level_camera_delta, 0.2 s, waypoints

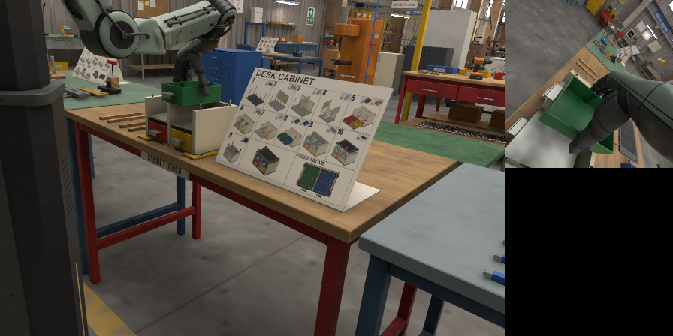R -183 189 1234, 5 99 10, -73 -3 69, 115, tips 20 -13 147, 27 126 149, 5 125 150, -16 126 145. Base. Camera 1233, 2 34 94, 100 -6 0

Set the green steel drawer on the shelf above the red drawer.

R498491498i500500501m500501500r500500500 B500500500
